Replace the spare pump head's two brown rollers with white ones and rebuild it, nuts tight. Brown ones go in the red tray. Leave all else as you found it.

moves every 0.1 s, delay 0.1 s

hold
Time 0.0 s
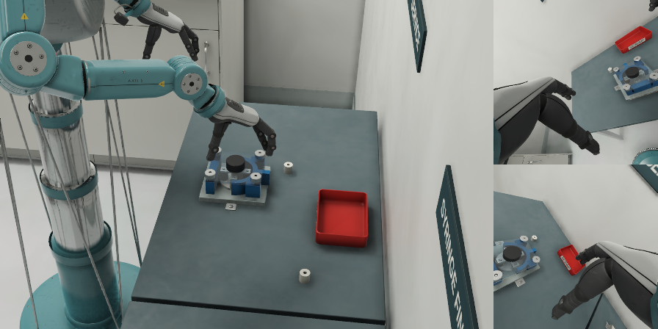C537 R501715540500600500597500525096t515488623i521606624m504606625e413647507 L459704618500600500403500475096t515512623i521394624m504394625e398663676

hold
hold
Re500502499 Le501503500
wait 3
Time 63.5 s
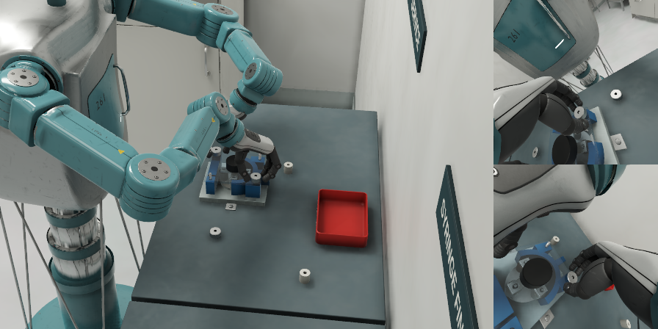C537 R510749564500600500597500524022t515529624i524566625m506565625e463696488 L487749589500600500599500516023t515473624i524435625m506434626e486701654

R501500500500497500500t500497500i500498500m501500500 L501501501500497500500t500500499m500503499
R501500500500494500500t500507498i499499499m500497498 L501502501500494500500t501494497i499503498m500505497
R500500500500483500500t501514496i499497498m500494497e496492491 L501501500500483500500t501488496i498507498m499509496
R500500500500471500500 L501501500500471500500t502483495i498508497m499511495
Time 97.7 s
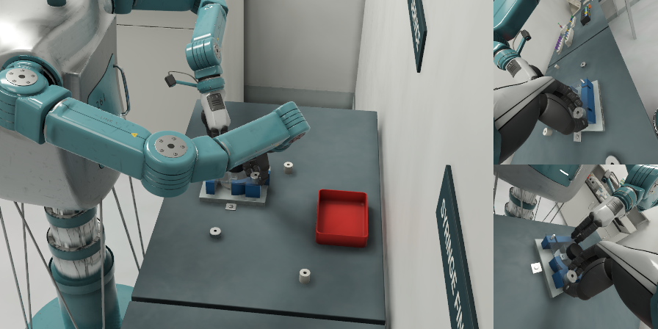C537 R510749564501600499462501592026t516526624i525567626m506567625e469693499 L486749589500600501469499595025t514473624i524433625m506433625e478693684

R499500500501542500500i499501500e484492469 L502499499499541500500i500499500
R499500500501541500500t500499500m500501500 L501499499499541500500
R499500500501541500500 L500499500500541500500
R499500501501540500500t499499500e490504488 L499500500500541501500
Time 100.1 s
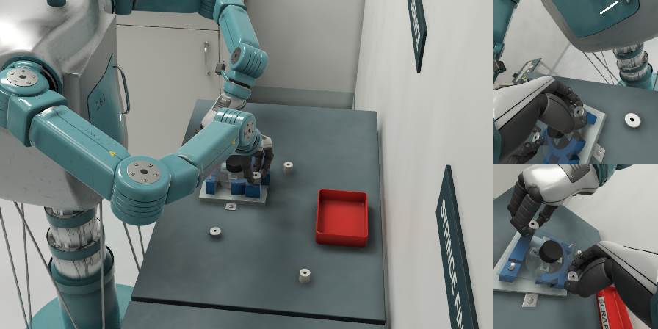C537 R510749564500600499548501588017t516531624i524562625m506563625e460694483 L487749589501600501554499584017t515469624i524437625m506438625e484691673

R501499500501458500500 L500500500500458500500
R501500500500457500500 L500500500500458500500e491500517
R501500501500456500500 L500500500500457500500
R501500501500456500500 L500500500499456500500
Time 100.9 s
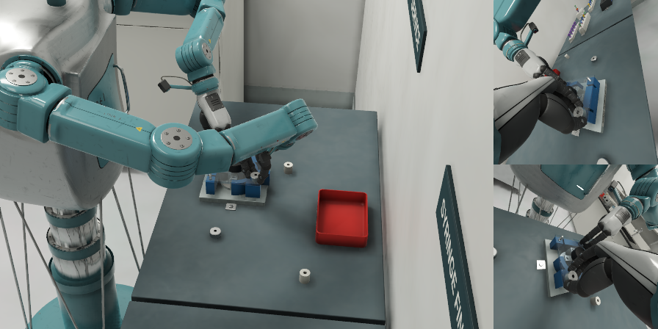C537 R510749564501600500428500570016t517532624i525563626m507563625e472693508 L486749589500600501434499575017t514469624i523437625m506438625e478697682

R500500501499456500500t498515495i498491497 L501500499500455499500
R499500500499470500500 L500499499500470499500e505514470
R499500500 L501500500501486499500
L501500500501496500500
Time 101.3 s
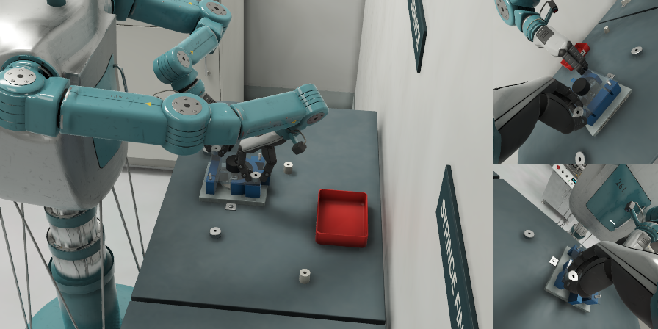C537 R510749564500600501403500523016t516532624i524563625m507563625e475690529 L486748589500600499405501530017t515469624i523437625m506438625e480707669

R499500501499499500500
hold
Rt499511497i499494498m500494498 Lt501489497i499505498m500504498
R500500500t500503499i500498499m500498499 L501501499501501500500t500497499i500502499m500501499
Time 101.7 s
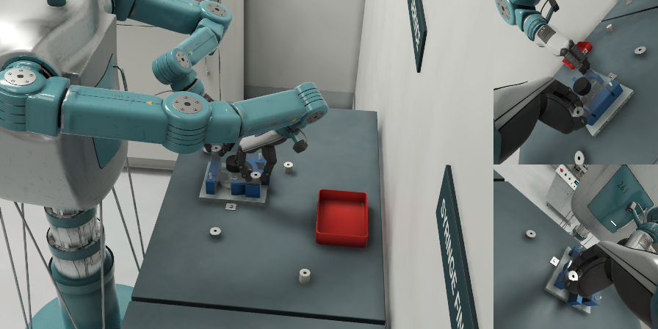C537 R510749564500600500402500522017t516532624i524563625m507563625e475690530 L486748589500600499404501528017t515469624i523437625m506438625e481707668

R500500500500504501500t500499500i500501500m500501500 L501501500501505500500t500501500i500499500m500499500
R500500500500517500500t500499500i500501500m500502500e500500481 L501501500501517500500t500501500i500498500m500499500
R500500500500532500500t500499500i500502500m500502500 L500501500501531500500t501501500i500497500m500498500
R500500500500545500500t500498500i500502500m500502500 L500501500501545501500t501501500i500497500m500497500
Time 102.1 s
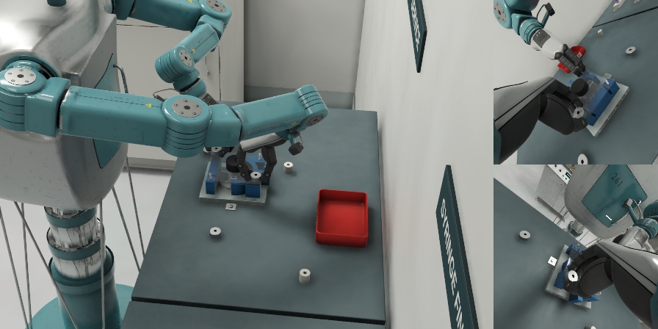C537 R510749564501600500407501538021t516530624i525565625m507566625e475690527 L487749589501600500410500544021t514472624i523436625m506437625e480705670

R500500499500553500500t500497500i499503500m500503500e486508437 L500500501501553501500t500502499
R499499499501552500500t500497500m500502500 L500500501500552501500t500502500e499466525
R498500499501548500500 L501500500500548501500i500499500m500498500
R499500500501545500500e481499458 L502500501500545501500
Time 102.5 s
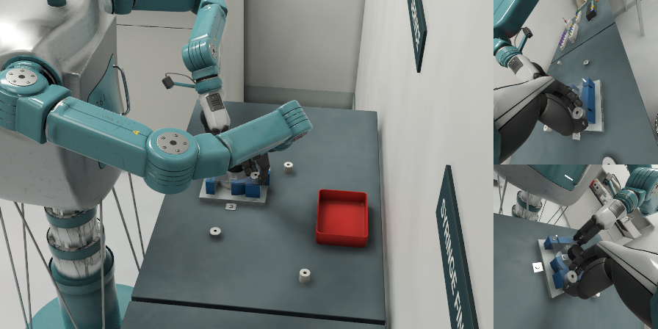C537 R510749564500600499456501590027t516527624i524568625m507568625e471693503 L486749589500600501462499593025t515474624i523433625m506434625e479694683

R500500500501543500500t499499500 L502499501499543501500
R500500500501541500500 L501499500499541500500m501499500
R499500500501541500500 L501500499500541500500
R499500500501541500500 L500500499500541501500i500499500
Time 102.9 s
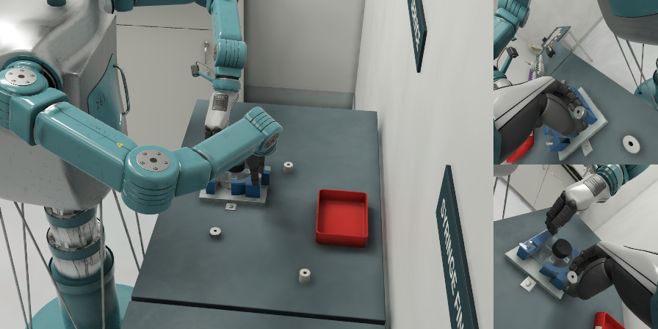C537 R510749564500600499517501599028t515526624i524568626m507568625e463692488 L487749589501600501523499597027t515474624i523432625m506432625e481686682

R499500500501540501500e491504489 L499500499500541501500
R499500501501542501500e490528497 L499500500500544500500
R500500500500547500500e491543507 L500500500500547500500
R502499499500548499500 L500500499500546500500
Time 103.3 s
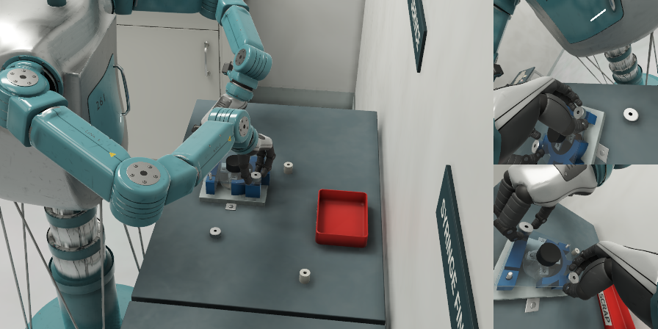C537 R509749564499600499570501571028t515525624i524568626m507568625e459694483 L487749589500600501576499565028t515474624i523431625m507432625e485690670

R502499499500543499500 L500500499500542500500
R502499500500532499500 L500500500500532500500
R501500500500517500500 L500500500500516500500
hold
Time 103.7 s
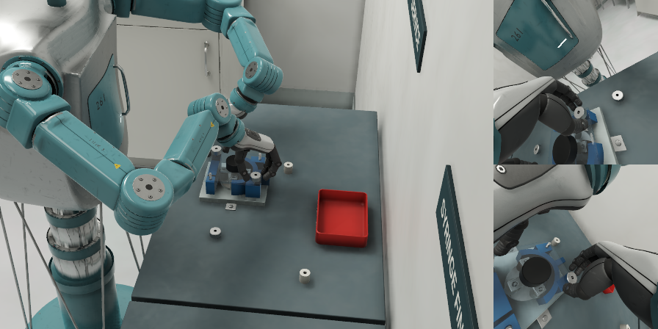C537 R510748564500600500597500525028t515525624i524568626m507568625e459705489 L487749589500600500598500517028t515474624i523431625m507432625e489691655

hold
Rt500503500i500497500m500497500 Lt500498500i500501500m500501500
R500500501499498500500t500505500i500495500m500495500 L500500500500499499500t500495500i500506500m500507500
R500500501500497500500t500505500i500495500m500495500 L500500501500497499500i500510500m500510500
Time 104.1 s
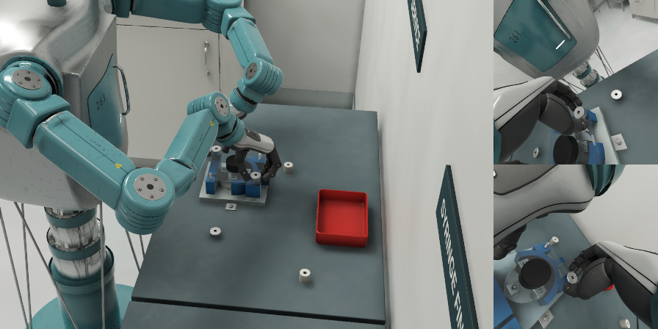C537 R510749564500600500597500523025t515527624i524567626m507567625e460705490 L487749589500600500599500516026t515473624i523432625m507432625e489691654

R500500500500494500500t499500500i500494500m500495500 L500500501500494500500t500496500i500504500m500504500
R500500500500483500500t500499500i500494500m500495500 L501500500500483500500t501498500i500499500m500499500
R500501500500470500500t501507498i499498499m499497498 L501501500500470500500t502491498i499501499m500502499
R499501500500459501500t501514496i499496498m499496497 L500501501500459500500t502485495i499506498m499506497e493499537
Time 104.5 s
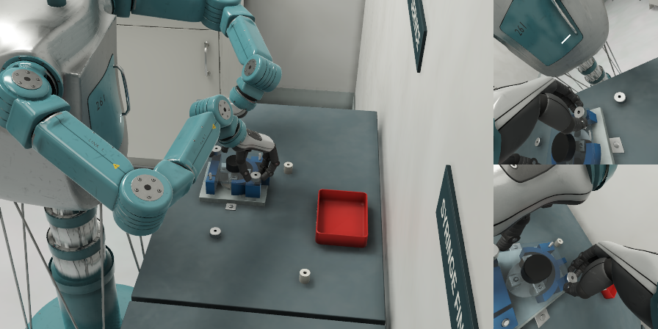C537 R510748564500600499591500541020t515527625i524561626m507562626e459704488 L487748589501600500594499534020t515471625i524435625m507436625e488691658

R498501500500453501500t501520494i499494497m499494497e503467487 L500500501500453500500t502484495i499508498m499508497
R500500500500453500500t501517495e509461494 L500500501500454500500t501485495i499509497m499508497
R501499499500457500500i499492497 L500500500499457500500m500508497
R501500500501459500500m500493497 L499500500499458500500
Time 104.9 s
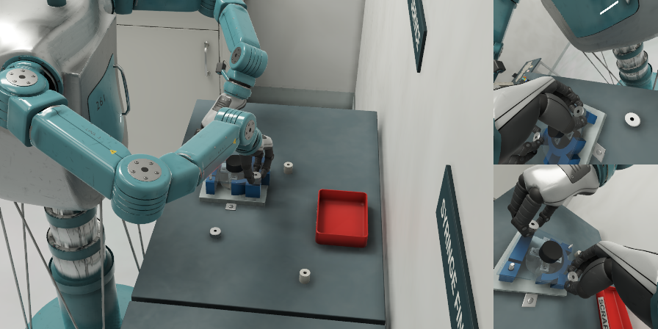C537 R510749564500600499548501588017t515530624i524562625m506562625e460693483 L487749589501600501554499584017t515469624i524436625m506438625e484690673

R501500500501458500500 L500499500499458500500
R501500500500458500500 L499500500500459501500e491500518
R500500500500458500500 L499500500500459501500
R500500500500457500500 L500500500500457500500
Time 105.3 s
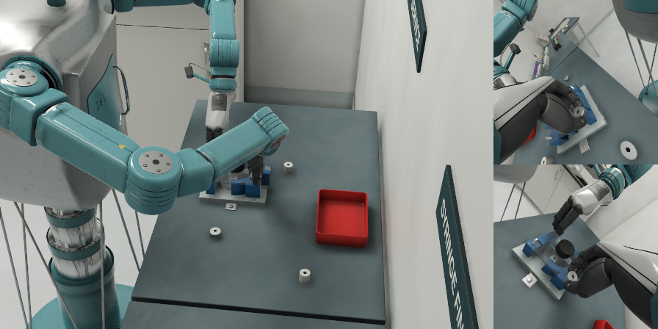C537 R510749564500600500490500599017t517531624i524563625m506562625e464694490 L487749590500600501497499600017t514469624i524437625m506438625e480688683

R500500500499455500500 L500500499500456500500
R500500501499452500500e521493551 L500500499499452500500
R500500501499447501500t499515495 L500500499500447499500
R500500500499448501500e515488563 L501500499500447499500
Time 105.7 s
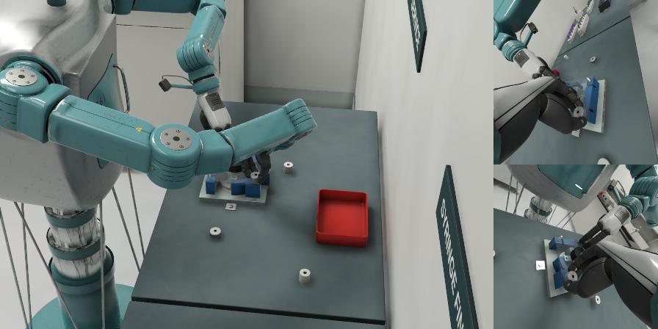C537 R510749564501600500430500572016t517531624i525563625m506562625e472693507 L486749589500600501435499576017t514469624i524437625m506438625e479695682

R500500500499454500500 L501499499500454499500
R500500500499468500500 L500499499500468499500
R499500500499485501500t498514496i498490497
L501501499501496500500
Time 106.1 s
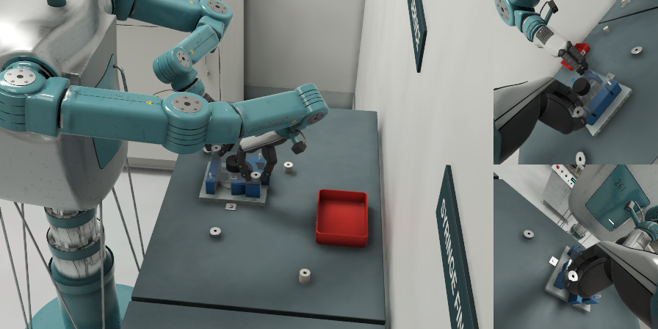C537 R510748564500600500403500524016t516532624i525563625m506563625e475690528 L486748589501600499405501530017t514469624i524437625m506438625e481705669

R499500500499499500500
Lt504484495i499507498
L501500500
Rt500511497i498493498m500494498 Lt503488497i499505499m500505498
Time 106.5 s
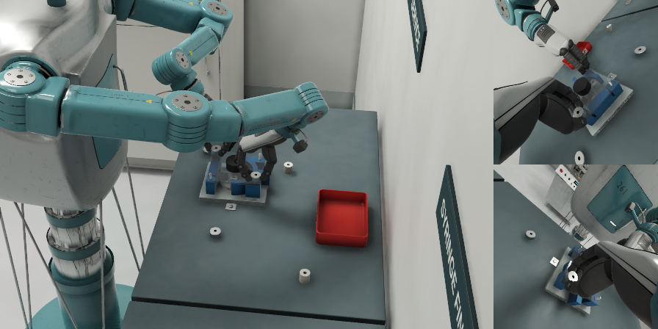C537 R510748564500600500402500522016t515531624i524563625m506563625e475690529 L487748589501600500404501529017t514470624i524438625m506438625e481706667

Rt500504499i499498499m500498499 Lt500496499i500502499m500502499
R500500501500503500500t500499500i500501500m500501500 L501501499501503500500t499500500i500499500m500499500
R500500501500515500500t500499500m500501500 L501501499501516500500t499501500m500499500
R499501500499530500500t500498500i500501500m500501500 L500501500501530501500t500501500i500498500m500498500e497482528
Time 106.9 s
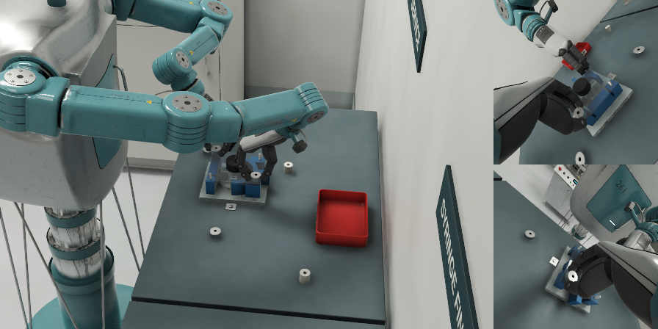C537 R510748564501600500404500526019t515530624i524565625m506564625e475690529 L487748589501600500406501533020t513472624i524437625m506437625e481706668

R499501500499544501500t500497500i500502500m500502500e493506450 L500500501501544501500t501501500i500497500m500497500
R499500499500552501500t500497500i500502500m500503500 L500500501500553501500t501501500
R499500499501552500500 L500500500500552501500i500499500e496470527
R499499500501547500500i500501500 L501500500500547501500t501501500i500499500m500498500e502468511
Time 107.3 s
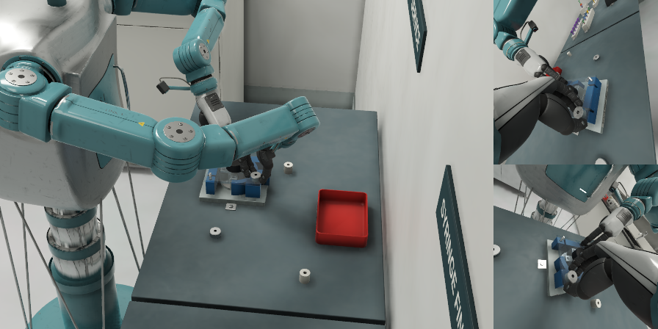C537 R510749564500600499439501579025t515527624i525567625m506567625e473692510 L486749589500600501445499584024t514473624i524434625m506434625e479696681

R499500500501544500500t500499500 L501500500500543501500t501501500
R499500500501542500500t500499500i499501500e483495464 L502500501499541501500t501502500i500498500m500498500
R499500500501540500500 L501500500499540500500
R499499500501540500500m501501500 L501499499499540500500e506507486
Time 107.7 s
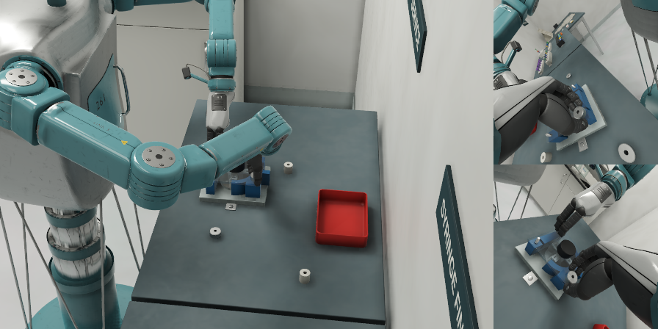C537 R510749564500600499499501600027t515526624i524568625m506568625e465692491 L487749589500600501505499600027t514474624i524433625m506432625e481685683

R499500500501539500500 L500499499500540500500e505521481
R500500501501539500500e492498488 L499500500500540501500
R499500501500540501500e491520494 L499501500500541500500
R500500501500544500500e490541502 L500500500500545500500
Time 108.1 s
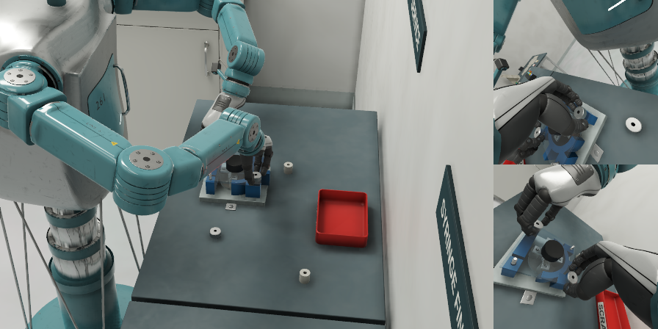C537 R510749564500600499553501585027t515526624i524568625m507568625e461688483 L487749589500600500559500581028t515475624i524432625m506432625e483691675

R502499499500548499500e493540510 L500500500500547500500
R502500499501545499500 L500500499500544500500
R501499500501538499500 L500500500500537500500
R500500501500523500500 L500500500501522499500
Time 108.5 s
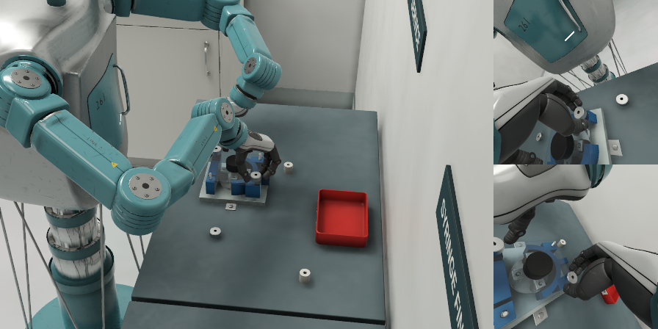C537 R510749564500600500593500536027t515526624i524568625m507569625e459702486 L487748589500600500596500529028t515475624i524432625m506432625e488692660

L501500500501508499500
hold
R500501500500500500500
hold
hold
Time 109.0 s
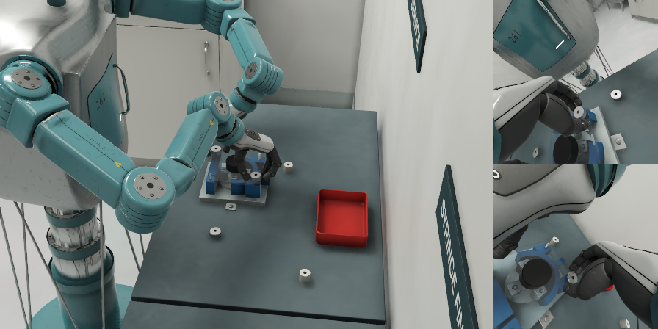C537 R510748564500600500597500523027t515526624i524568625m507569625e460705490 L487748589500600501599500516028t515475624i524432625m506432625e488691654

hold
Rt500502500i500497500m500497500 L500500500500499500500t501497500m500502500
R500500499499499500500t500504500i500495500m500495500 Lt501495500i500506500m500508500
R500500499499497500500i500495500m500495500 L500500500500498500500i500510500m500509500
R500500500500494500500t500504500i500495500m500495500 L500500500500494500500t500496500m500504500
R500500500500483500500t500499500i500495500m500495500 L500500500500483500500t500498499i499499500m500501499
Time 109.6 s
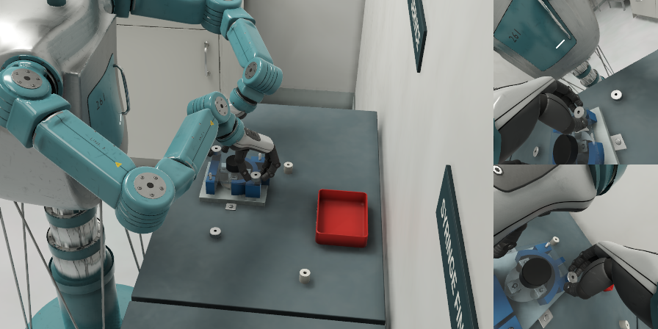C537 R510749564500600499597500525021t515528624i524564625m507564625e460704489 L487748589500600501598500518020t515472624i524436625m506437625e488691655

R500500500500471500500t500503499i500498499m499498499 L501501501499470500500t501491498i499500499m500503498
R500500500500460501500t501510497i499496498m499496497e497482484 L501501501499460500500t502485495i498504498m500506497e493500538
R499501500500454501500t501517495i499494497m499494496e504467487 L500500501500455500500i499506498
R500500500501454500500i499493497e509462495 L500500500500454500500t501486496i499507498m499507497
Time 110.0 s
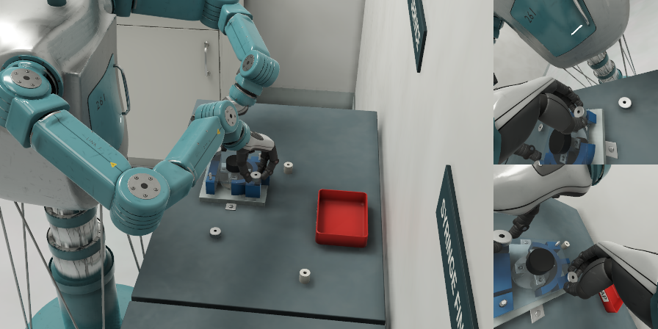C537 R510749564500600499580501560019t516529624i524563625m506563625e458700484 L487749589500600500584500554018t515470624i524436625m506437625e486692665

R501499499501457500500i499492498m500493498 L499500500500456500500
R501499500500459500500 L499500500499458500500
R501499500500458500500e512503518 L500500500499459500500
R500500500500457500500t500515496 L499500500500458500500e491500518
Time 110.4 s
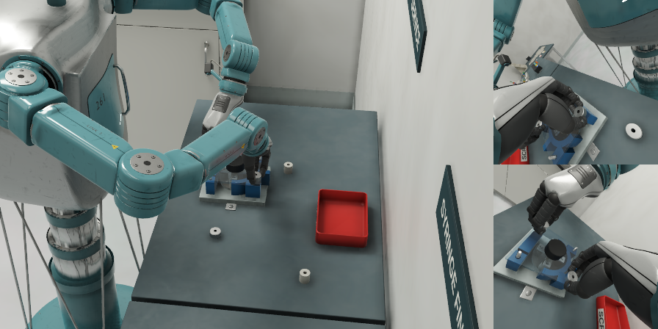C537 R510749564500600499529501596017t516530624i524562625m506562625e462691485 L487749589501600501534499594017t515469624i524436625m506438624e482690679

R500500500500456500500 L499500500500457501500
R500500500500456501500 L499500500500456501500
R500500500500455501500 L500500499500456500500
R500500500500452500500e520495550 L500500499500453499500
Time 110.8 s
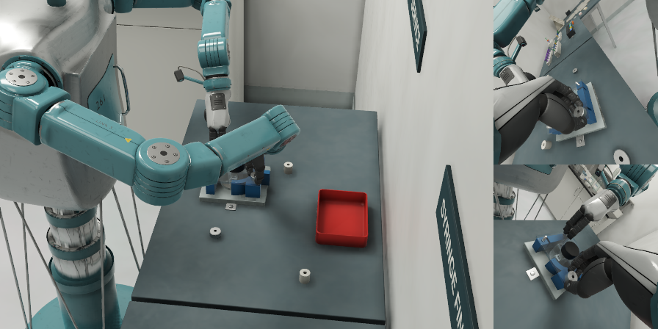C537 R510748564500600500467500594017t516531624i524563625m506562625e468693497 L487749590500600501473499596017t515469624i524436625m505438624e478692685

R500501501499447500500 L500500499500447499500
R500500501499448500500 L500500499499447499500
R499500500499455500500t499513496i498491497 L501500499499454499500
R499499500499468500500 L501498499500468500500
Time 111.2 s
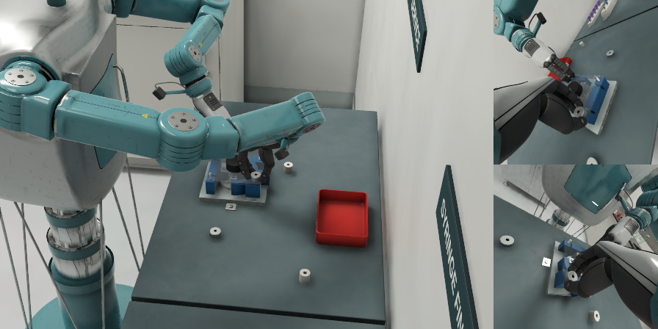C537 R510748564500600501413500549017t516531624i524563626m506563625e475691520 L486748589500600500416500555017t514469624i524436625m505438624e480703675

R500497500499484501500 L501496499501485500500
R500496500 L501496499
hold
hold
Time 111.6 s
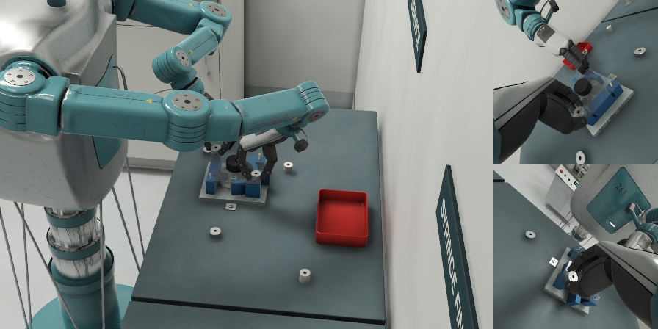C537 R510747564500600501402499522017t515531624i524563625m506563625e475689530 L486747589500600500404501529017t514470624i524437625m505438624e481707668

R499500500499500500500 Li499507498m501505499
hold
hold
R500491500 L500491500
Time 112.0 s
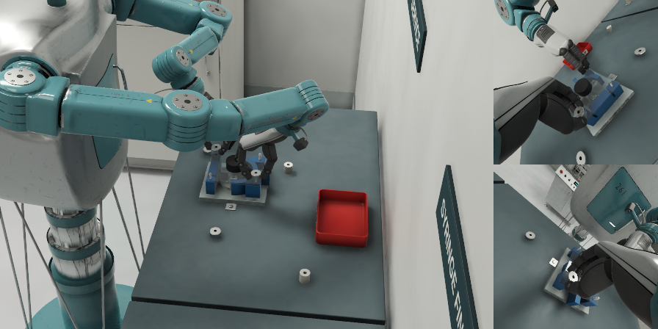C537 R510747564500600500402500522017t514531624i524562625m506563625e475689530 L487747589500600500404501529017t514470624i524437625m506438625e481707668

R499484497500501500500 L501484502501502500500e504489501
R496484486500506500500 L501485513501510500500e500483521
R492489474500512500500e497495452 L501490526501519501500
R489494459500519500500e489498435 L501495542501530501500
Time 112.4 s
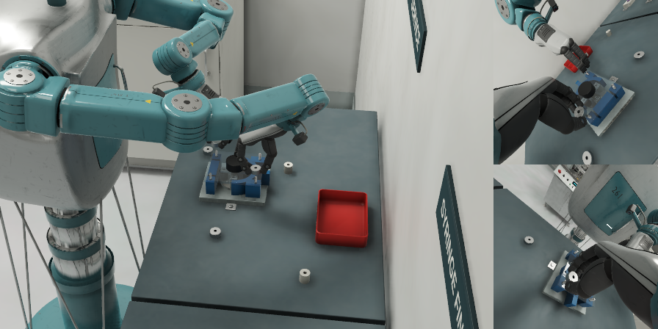C537 R510742562500600500403500525017t514531624i524562625m506563625e476687524 L487742591501600500406501535017t514469624i524437625m507438625e481703671

R485497448500523500500e480501427 L501498552500538501500
R484500447500523501500e474503433 L500501551500539500500t503486496m499506497
R486502452500521501500e472502445 L501501546500535500500
R488505456500520501500e472503454 L503504543500532501500
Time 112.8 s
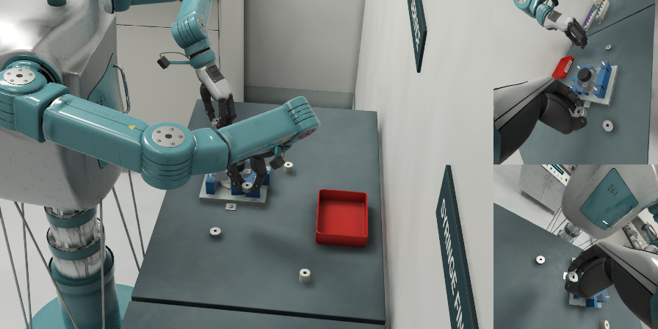C537 R504741542500600499415501553017t514531624i524562625m506563625e469687496 L486741611500600501434500575017t515469624i524436625m506438625e464691702

R489516459500518500500e472507462 L503515541500530501500
R489528462500517500500e472511469 L502527539499529500500
R492537471500513500500t502514496e480514481 L501536530499523500500
R496542484500507500500 L501542517500514500500
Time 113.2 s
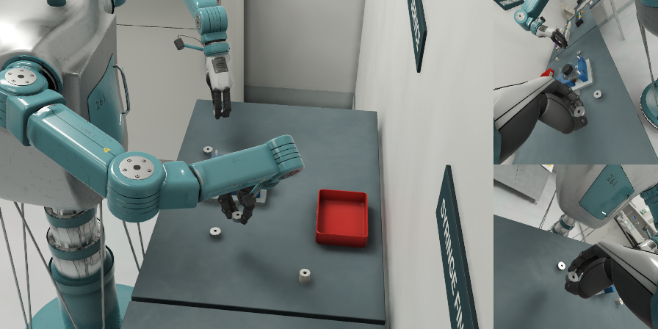C537 R500747524500600499433501574017t514531624i524562625m506563625e457690478 L487747628500600500473500596017t516469624i524436625m506439624e449685713

R499537493 L501538507
R499526498 L500526502
R499514500500500500500 L499513500
L499505499
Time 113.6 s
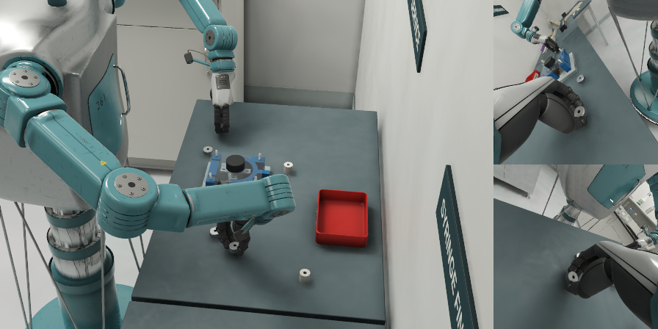C537 R499762520500600500438500578017t514531624i524562625m506563625e454696478 L487762633500600500485500599017t516469624i524436625m506439624e450689713

hold
hold
Rt502510497i499494498m500495498 Lt501490497i499505498m500503499
Rt500503499i500498499m500498499 Lt500497500i500502500m500501500
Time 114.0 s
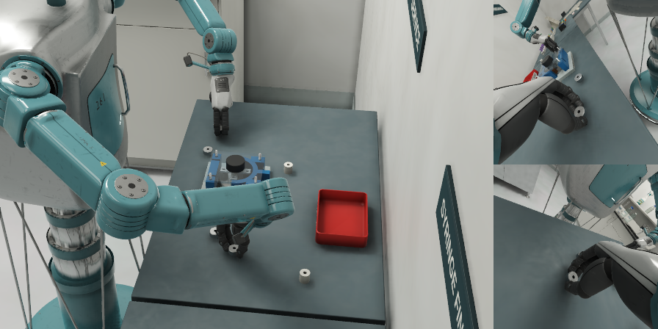C537 R498763520500600500438500579017t514531624i524562625m506563625e454697478 L487763633500600500485500599017t516469624i524436625m506439624e450689712

Rt500499500i500501500m500501500 Lt500501500i500499500m500499500
Rt500499500i500502500m500502500 Lt500502500i500499500m500499500
Rt500498500i500502500m500502500 Lt500502500i500498500m500498500
Rt500497500i500503500m500503500 Lt500503500i500497500m500498500
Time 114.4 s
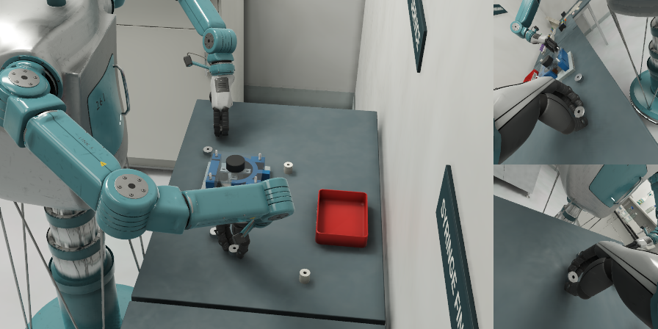C537 R498763520500600500438500579020t514529624i524564625m506564625e454697478 L487763632500600500485500599020t516471624i524435625m506437625e450689712

Rt500493500i500507500m500507500 Lt500507500i500493500m500493500
Rt501491500i499509500m500509500 Lt500515500i500486500m500487500
Rt501491501i499509501m500509501 Lt500519500i499482500m500486500
Rt501493501i499507501 Lt500518499i499484499m501489500
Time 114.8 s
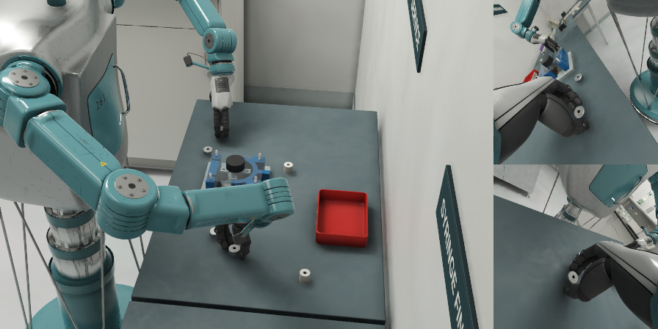C537 R498763520500600499438500579033t515523624i524570625m506571625e454697478 L487763632500600500485500599039t515480624i524425625m506427625e450689712

Rt501495501i500505501 Lt500508500i499489499m501492500
Rm501503500 Lt500499500i500497500m501494500
Rt500501500i501501500m501500500 Lt500495501i500505501m500495501
Rt500509499i500497500m500497500 Li500507501
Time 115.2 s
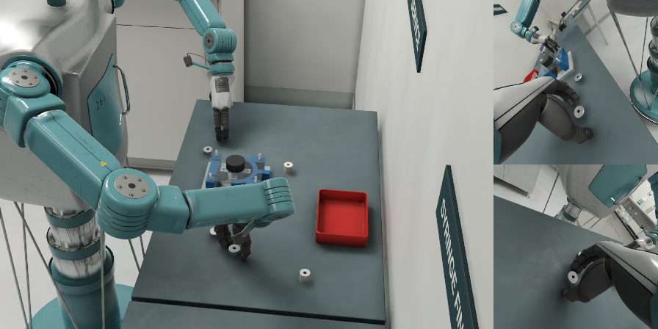C537 R499763520500600500438500579042t516518625i523574625m506575625e454697478 L487763633500600500485500599060t515491624i523413625m507418624e450689712

Rt501516497i500494499m499493498 Li500502501m500499501
Rt501519496i499491499m499492498 Lt500490500i500503500m500505500
Rt499496501i500499500m500500501 Lt501484498i500506500m500508499
Rt499490502i501503501 Lt501483497i500508499m500510498
